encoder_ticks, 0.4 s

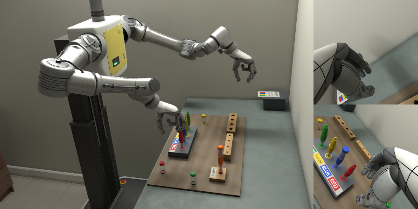R joints 42 90 -61 128 -124 39 -140, 456 -299 165, 0 0 -100, 91 42 0, 45, tips 14 20 134, 26 81 135, 6 82 135, -11 44 71. L joints 58 26 -46 94 30 -91 59, 740 60 258, 0 0 -100, -100 0 0, 28, tips 15 -29 134, 26 -72 136, 7 -73 135, -11 -44 71. Torso joints 851. Camera 770 -1354 793, -29 86 -42, 95 28 -10
2528,3073,1350,3502,632,2488,457,45,14,20,134,26,81,135,6,82,135,-11,44,71,2713,2339,1522,3119,2386,1009,2721,28,15,-29,134,26,-72,136,7,-73,135,-11,-44,71,851

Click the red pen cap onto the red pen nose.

2419,3126,1319,3432,567,2342,466,45,14,20,134,25,81,135,6,83,135,-11,43,70,2713,2339,1522,3117,2386,1010,2721,28,15,-28,134,26,-72,136,7,-72,135,-11,-44,71,851
